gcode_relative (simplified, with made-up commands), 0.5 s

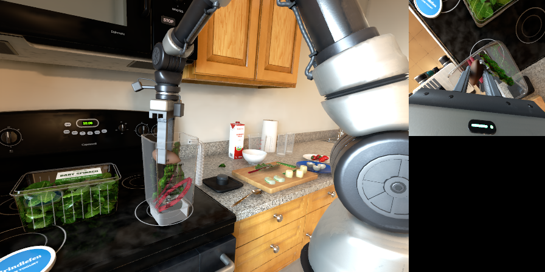R 484 101 198, 3 2 -100, 72 -69 1, 36. Camera -67 331 372, 82 -54 -18, -55 -84 4

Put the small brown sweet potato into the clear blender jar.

G91 G1 X-0.3 Y0.2 Z-22.6 A0.0 B0.2 C0.0 S46.7
